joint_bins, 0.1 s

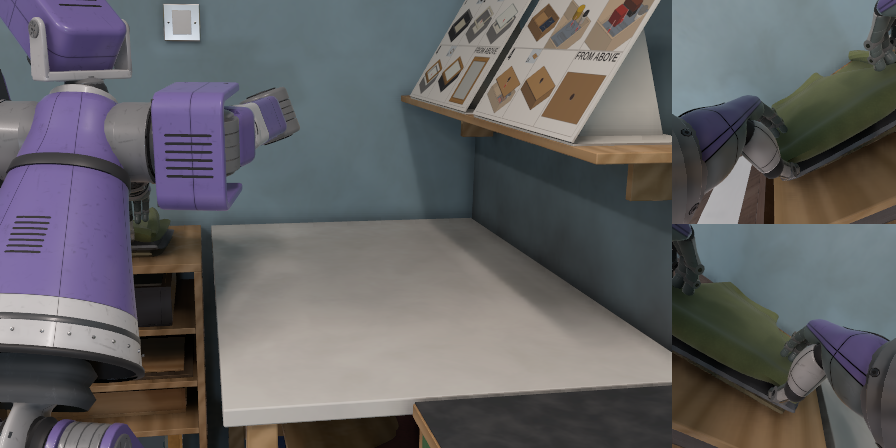R joints 126 14 -111 110 -152 73 -77, 547 78 65, 31 7 -95, 92 21 32, 55, tips 15 12 125, 21 81 125, 4 82 125, -12 82 121. L joints -33 113 41 135 17 -68 106, 504 266 65, 31 7 -95, -93 -21 -32, 54, tips 15 -12 124, 21 -81 126, 4 -81 125, -12 -82 122. Torso joints 343. Base. Camera -1135 -462 463, 97 6 -22, 6 -100 1

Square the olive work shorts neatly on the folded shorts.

129 128 129 127 135 127 125 146 128 128 128 128 128 128 128 128 128 128 128 128 131 127 128 128 135 130 124 145 128 128 128 128 128 128 128 128 128 128 128 128 128 128 128 128
